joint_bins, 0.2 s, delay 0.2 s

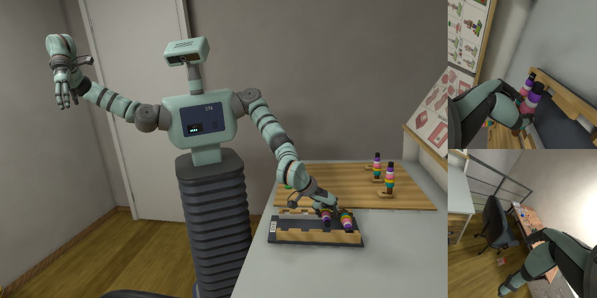R joints 40 127 -10 101 149 -91 42, 340 -423 513, 0 0 -100, 100 0 0, 81, tips 13 -10 103, 18 89 104, 3 90 105. L joints 55 17 -22 50 46 -138 121, 560 296 74, -33 16 -93, -43 -90 0, 13, tips 13 -22 104, 13 -57 105, 5 -38 53. Torso joints 399. Base. Camera 1279 -111 565, -95 15 -29, 19 97 -13

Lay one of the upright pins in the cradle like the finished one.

128 128 128 128 128 128 128 255 128 128 128 128 128 128 128 128 128 128 128 124 122 125 137 125 0 128 128 128 128 128 128 128 128 128 128 128 128 128
